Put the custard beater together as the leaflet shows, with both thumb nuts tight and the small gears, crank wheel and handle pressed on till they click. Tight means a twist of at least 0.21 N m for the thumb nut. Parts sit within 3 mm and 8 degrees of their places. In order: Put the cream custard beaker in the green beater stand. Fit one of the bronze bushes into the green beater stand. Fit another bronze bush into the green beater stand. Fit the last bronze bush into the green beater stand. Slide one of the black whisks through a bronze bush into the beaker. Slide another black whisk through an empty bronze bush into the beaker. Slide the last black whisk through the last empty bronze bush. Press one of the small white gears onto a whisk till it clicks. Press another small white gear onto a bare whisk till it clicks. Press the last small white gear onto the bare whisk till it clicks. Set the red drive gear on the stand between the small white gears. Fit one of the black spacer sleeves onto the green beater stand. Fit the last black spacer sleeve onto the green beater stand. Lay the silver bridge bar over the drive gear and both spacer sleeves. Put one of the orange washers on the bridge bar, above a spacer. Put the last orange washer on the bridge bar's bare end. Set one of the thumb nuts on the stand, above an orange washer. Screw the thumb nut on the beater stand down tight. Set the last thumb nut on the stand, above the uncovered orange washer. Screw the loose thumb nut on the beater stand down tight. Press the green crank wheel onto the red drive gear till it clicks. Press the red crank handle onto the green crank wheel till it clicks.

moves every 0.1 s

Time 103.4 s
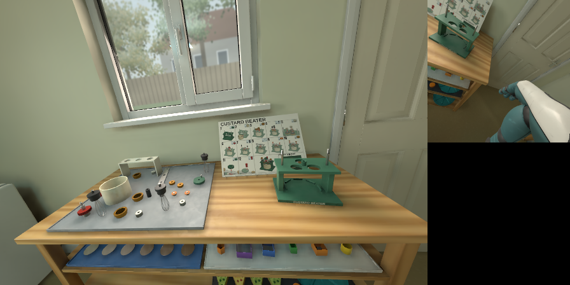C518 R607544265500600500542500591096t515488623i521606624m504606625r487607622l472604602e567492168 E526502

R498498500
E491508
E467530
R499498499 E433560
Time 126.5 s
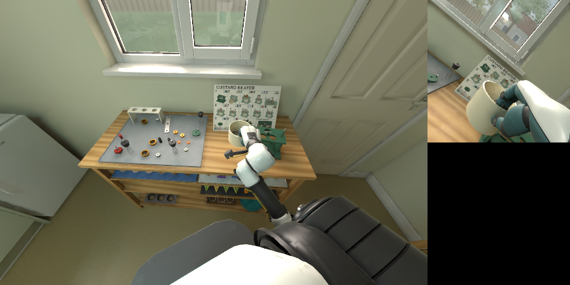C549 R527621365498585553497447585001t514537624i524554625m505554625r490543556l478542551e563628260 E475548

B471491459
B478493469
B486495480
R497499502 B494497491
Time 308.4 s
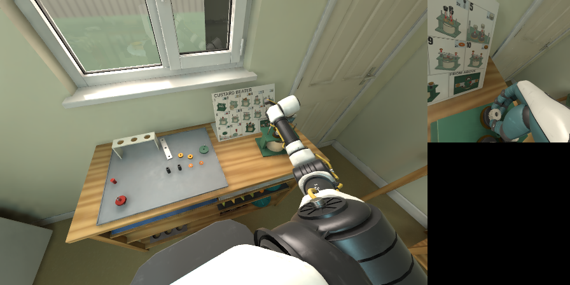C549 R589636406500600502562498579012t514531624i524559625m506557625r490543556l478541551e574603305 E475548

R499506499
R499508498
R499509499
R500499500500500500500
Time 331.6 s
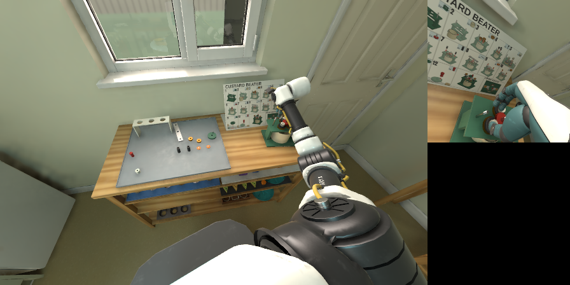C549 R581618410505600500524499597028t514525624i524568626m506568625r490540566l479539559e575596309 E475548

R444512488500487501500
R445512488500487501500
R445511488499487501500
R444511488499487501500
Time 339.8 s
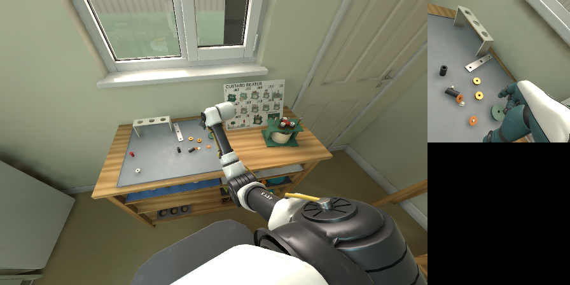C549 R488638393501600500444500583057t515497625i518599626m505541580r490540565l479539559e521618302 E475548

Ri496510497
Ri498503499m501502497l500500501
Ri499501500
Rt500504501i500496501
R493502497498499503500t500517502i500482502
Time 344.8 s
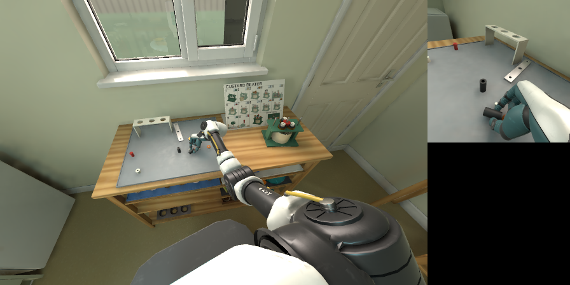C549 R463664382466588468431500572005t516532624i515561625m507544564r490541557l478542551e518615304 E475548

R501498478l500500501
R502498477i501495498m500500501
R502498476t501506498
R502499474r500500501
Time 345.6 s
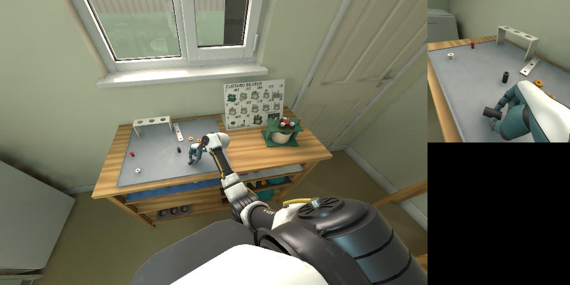C549 R465663362466588468431500572005t516532624i516561625m507545565r490542558l478542552e523628285 E475548

R503470496500500498500t501510497i501490497r500501498
R510468504502502494500t501511497i502488496m500500498
R519472508505503490500t501513496i502487495l500500499
R527478511506504489500
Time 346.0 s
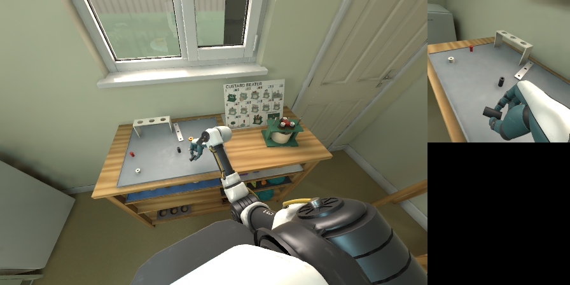C549 R470651363472592472433502574005t517532624i516560625m507545563r490543556l478542551e523627286 E475548

R533482513506504488500
R535485514505504487500t501512496i502489496
R536485515506504486500t500508498i501493498
R537485516507504486500t500506499i501494499
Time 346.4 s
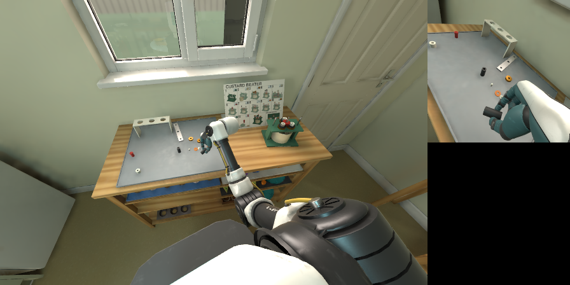C549 R485645370488597481439508579005t517533624i516560625m507545563r490543556l478542551e527626290 E475548

R539484516507505485500t500505499i501494499l500500501
R541483517507505485500m500500501r500500501
R542483518507505484500
R544483518508505483500i501494498
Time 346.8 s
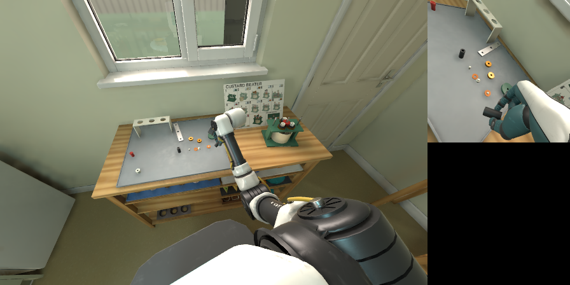C549 R503639378508599491447512584005t517532624i516561625m507545564r490543557l478542552e533624294 E475548

R544483519508506483500t501506498i501493498
R545482519508506483500i501494498
R547482520508506483500t501507498i501493498
R547482520509505483500t500509498i501491497r500500499l501500500
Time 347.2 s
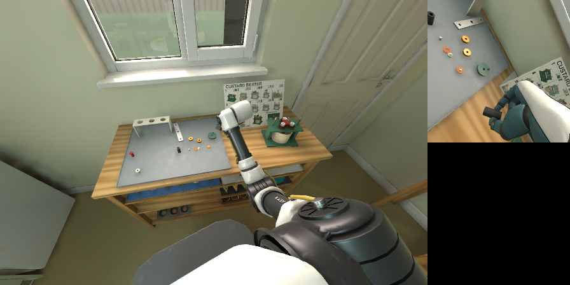C549 R523633387531595501457513589005t517532624i516561625m507545564r490543557l478542552e538621299 E475548

R547482520509505482500t500507498i501493497m500500499
R547482520509506482500t500509498i501491497
R547483520508506482500t501510497i502490497l500500499
R547484520508506482500t501512497i502489497r500501499
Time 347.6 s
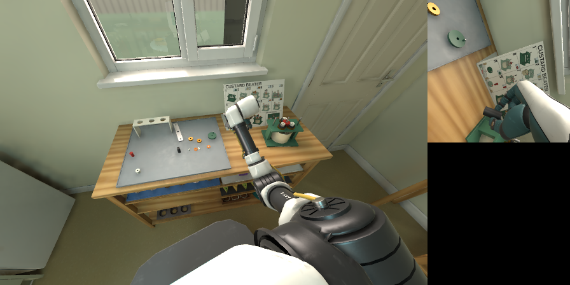C549 R542626395551586508466512593005t517532624i516560625m507545563r490542557l478542552e544617303 E475548

R547484520509505482500t501513496i502487496
R547483521509505482500
R546483520509506483500
R545484519508506484500
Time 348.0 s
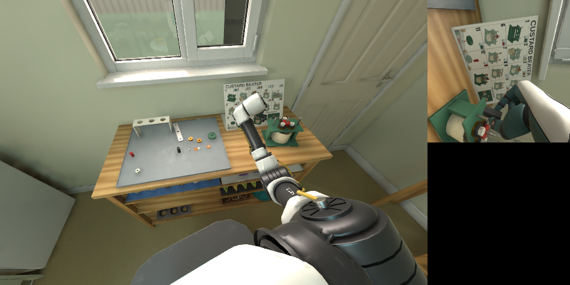C549 R565619405574567512478507597004t517533624i516560625m507545563r490543556l478542551e550614306 E475548

R542486518508505484500
R536490516507504486500
R528497512506503489500
R515506506504502493500
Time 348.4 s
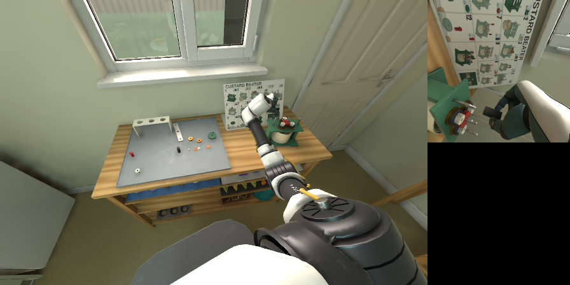C549 R581615413586550512486501599004t517533624i516560625m507545563r490543556l478542551e553610308 E475548

R505511501502501496500t500512497i502488496
Rt500507498i501492497
R499501498t500504499i501495499
Rm499500501r500499501l501500501
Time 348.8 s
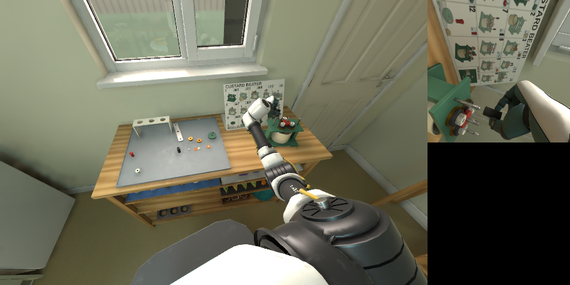C549 R582618413588547512487500599005t517532624i516560625m507545563r490543556l478542551e553611307 E475548

hold
Ri501494498m500500502r500499502
hold
hold
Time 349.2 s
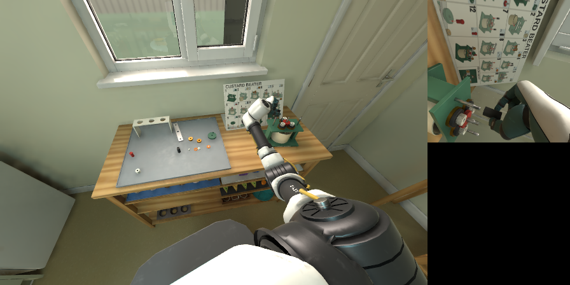C549 R582618413587547512487500599005t517532624i516560625m507544565r490542558l479542552e553611307 E475548

R501498499
R502498500500500501500
R504498501
R504498502499500501500
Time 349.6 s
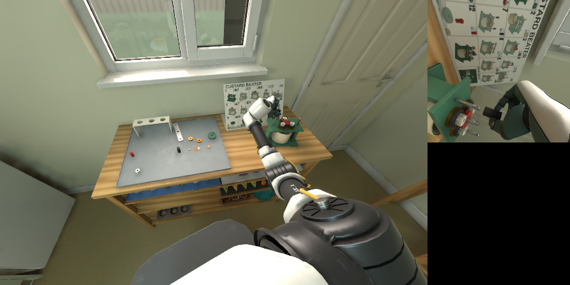C549 R583618414587548512487500599006t517532624i516560625m507545565r490542558l479542552e553611308 E475548

R504499502499500501500
R504498502
R504498502500500501500
R504498502500500502500
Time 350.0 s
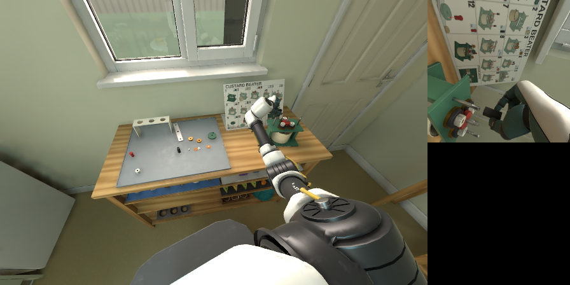C549 R585619415586549511487501599006t517532624i516560625m507545565r490542558l479542552e554609309 E475548

R504498502
R504498501499500501500
R504498501
R504498501
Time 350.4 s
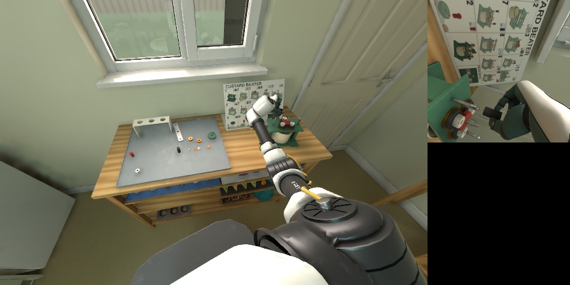C549 R587619417586551510487502599006t517532624i516560625m507545565r490542558l479542552e554608310 E475548

R504498502
R504498502
R504498502
R504499501
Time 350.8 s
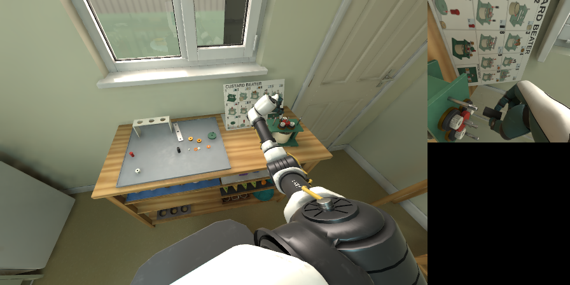C549 R589619418586551510487502599006t517532624i516560625m507545565r490542558l479542552e554607312 E475548

R504499501
R504498502
R503499501
R502501500
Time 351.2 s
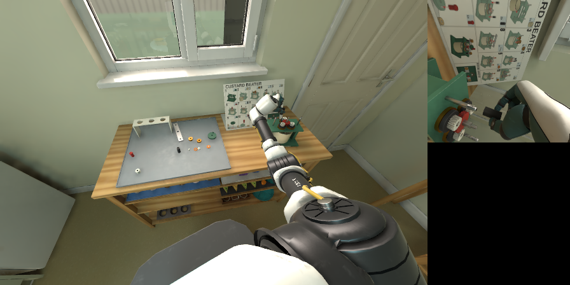C549 R591619419586551510487502599006t517532624i516560625m507545565r490542558l479542552e554605312 E475548

R500502499
R500503499
R499503499
R499503498
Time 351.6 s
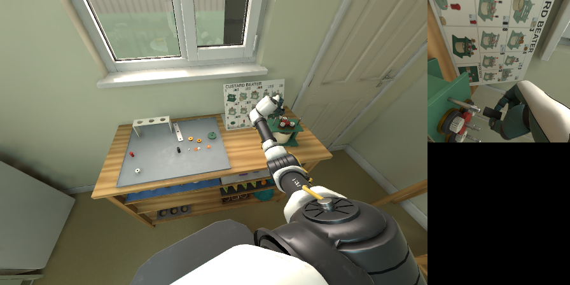C549 R591621419586551510487502599006t517532624i516560625m507545565r490542558l479542552e554606312 E475548

R499501498
hold
hold
R499501499
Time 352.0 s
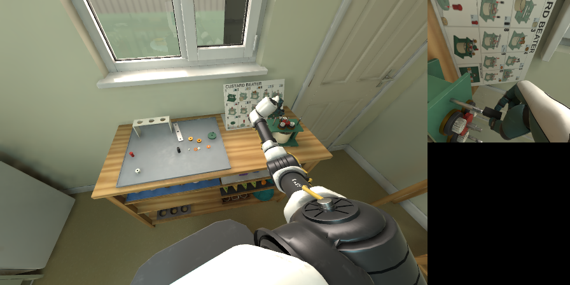C549 R591622419586551510487502599006t517532624i516560625m507545565r490542558l479542552e554606312 E475548

R499505499
R500510499
R500513498
R500514498501499500500
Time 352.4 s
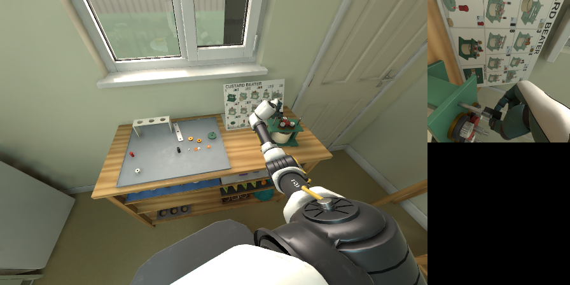C549 R591628420586551510487502599006t517532624i516560625m507545565r490542558l479542552e553607312 E475548

R500514498
R500512498
R499511498
R498510499t502508498i500494498l500499501
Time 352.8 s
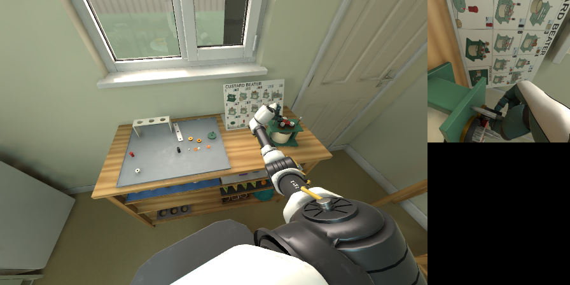C549 R591633420585551511486501599006t516531624i516560625m507545565r490542558l479542552e553608311 E475548

R498508499t503510498i501493498m500500499r500501499l500499500
R499505500t502507499i500496499
R499504499t502508498i501494498
Rt501509497i501493498l500501500
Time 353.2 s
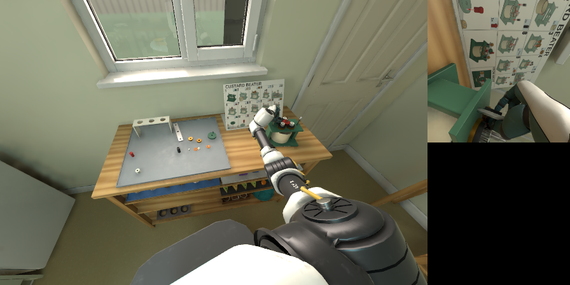C549 R592636420585551512486501599006t517531625i516560625m507545564r490543557l478541552e552608311 E475548

Rt501511497i501491497m500500499r499500499l500501499
Rt501512497i501490497
Rt502513496i502488496
Rt502514496
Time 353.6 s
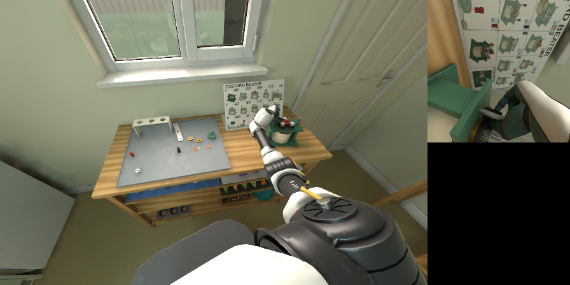C549 R592636420585551512486501599005t517532624i516559625m507545563r489543556l478542551e552608311 E475548

R498496499
R499492499
R499487499t501514496
R499482498
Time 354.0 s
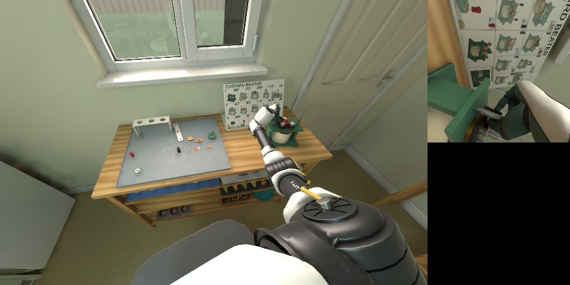C549 R592634419585551512486501599005t518532624i516559625m507545563r489543556l478542551e553608311 E475548

R499478498t500512496i502490496
R499475499500500500500t500514496i502488496
R499475499
R500479498t500509498i501492498m500501499
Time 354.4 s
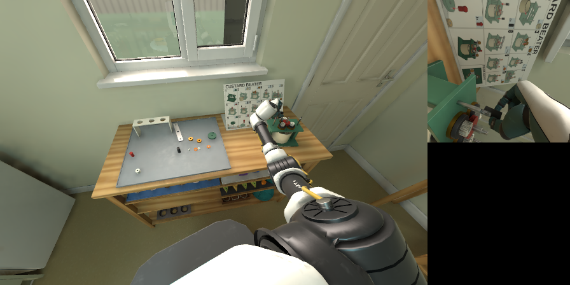C549 R591625419585551512485501599004t518533624i516560625m507545563r489543556l478542551e554607311 E475548

R500482498t500504499i501495499m500501500
R500484499m500500501l501500501
R500487499r500500501
R499489498m500499502
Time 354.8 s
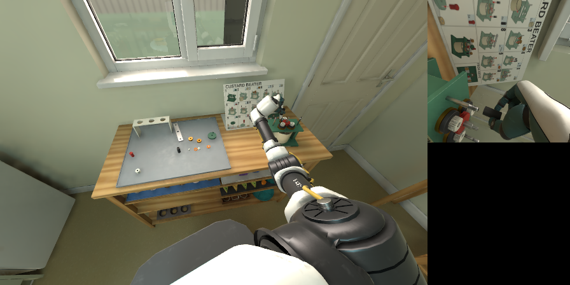C549 R592620419585551512486501599006t517532624i516561625m507545564r489543557l478542552e555606312 E475548

R499492498
hold
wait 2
R500498499
R501499500499500500500
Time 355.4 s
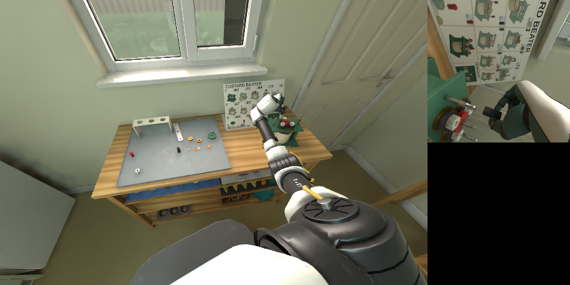C549 R592619419585551512486501599005t517532624i516561625m507544565r490543557l478542552e555606312 E475548

R501500501498500500500
R502500502498500499500
R502500501
R501501500499500500500
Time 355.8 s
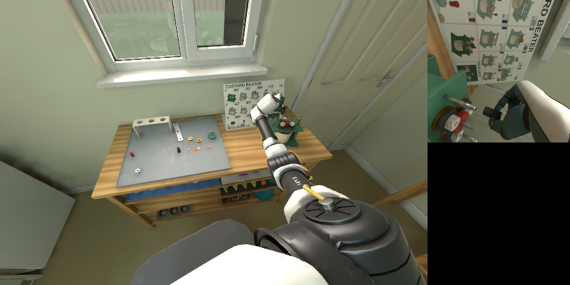C549 R593620420586550510486504599005t517532624i516561625m507544565r490543557l478542552e554604314 E475548

R500502499
R499503499
R499503498
R499502498
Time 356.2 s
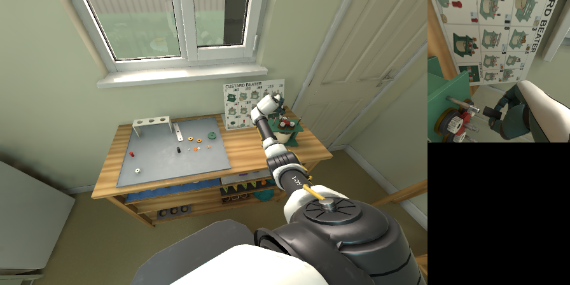C549 R593622421586551510486505599005t517532624i516561625m507544565r490543557l478542552e554604314 E475548

hold
hold
hold
R500502498
R500505498
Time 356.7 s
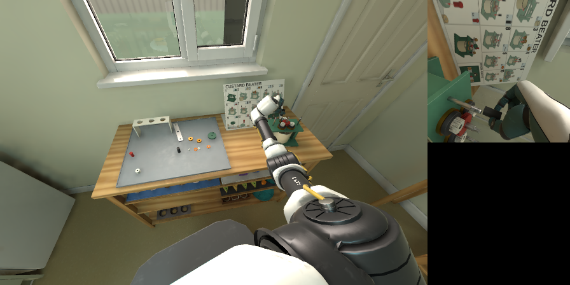C549 R593623421586551510486505599005t517532624i516561625m507544565r490543557l478542552e554604314 E475548

R500510498
R499512499t499505499r500499501l500499501
R499514499
R499514499
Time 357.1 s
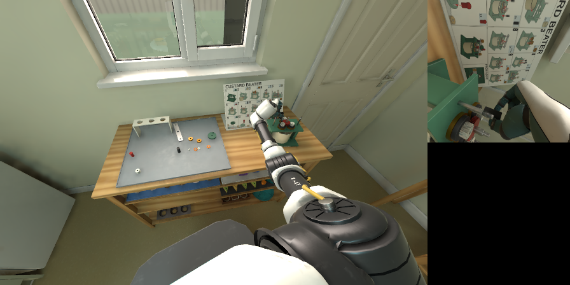C549 R593628421585551510486505599005t517532625i516561625m507544565r490542558l478541553e553605313 E475548

R500513498
R500511498500499500500
R499510498t501506498i500493498
R499510498t504508498i501492497r500501499l501501499
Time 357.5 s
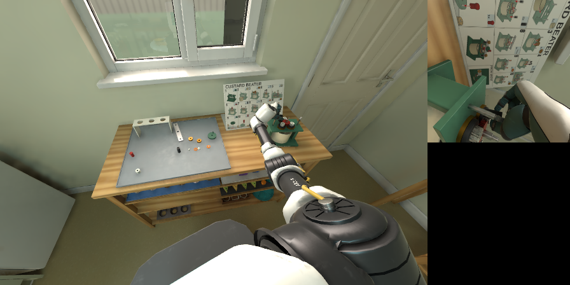C549 R593633421585551511485505599006t514531624i516560625m507544565r490542558l478541553e552606314 E475548

R499510499t505510497i501492497m500501499r500501498
R499508501t504512497i501491497l500501499
Rt501514496i501491497m500501498
R498500500t501515496i502489496l500500499
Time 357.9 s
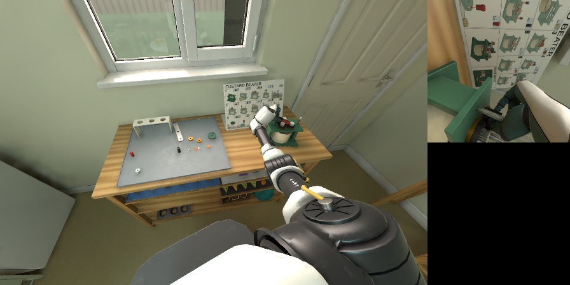C549 R593636421585551511484505599006t517530624i516559625m507545564r490543557l478542552e552606313 E475548

hold
hold
hold
R499495499
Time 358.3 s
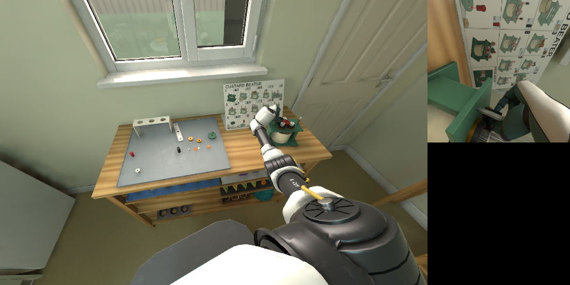C549 R593636421585551511484505599006t517531624i516558624m507545563r490543556l478541551e552606313 E475548

R500490498500500500500
R500484499
R499479499
R499475499
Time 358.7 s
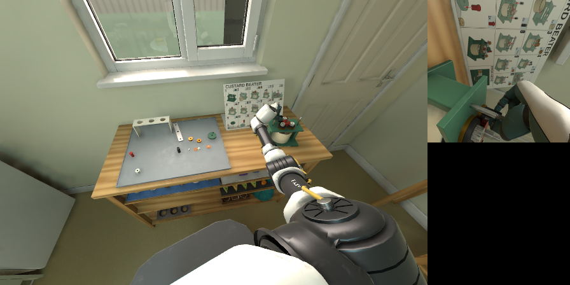C549 R593632420585551512484504599005t517532624i516559625m507545563r490543556l478541551e553607312 E475548

R499475499t500512497i501491497r500501499
R499477498t500507498i500495498
R499480498t500505499i500496499m499499501r500500501l500500501
R500483498l501500501
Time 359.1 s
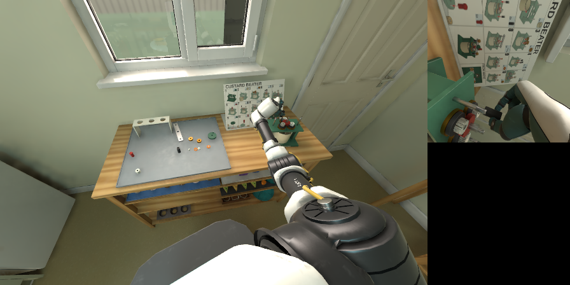C549 R593623420585551511484505599006t517532624i516560625m507545563r490543556l478542551e555605312 E475548

R500485499m500499502
R500489498r500499501l501500501
R499491498
R499494498
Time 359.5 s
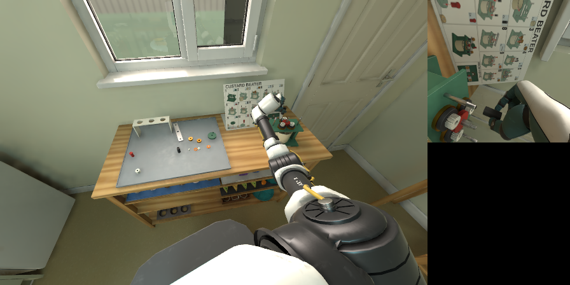C549 R593619420585551511484505599005t517532624i516561625m507544565r490542558l479541552e555604313 E475548

hold
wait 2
R499498498
R497499498
R496501498
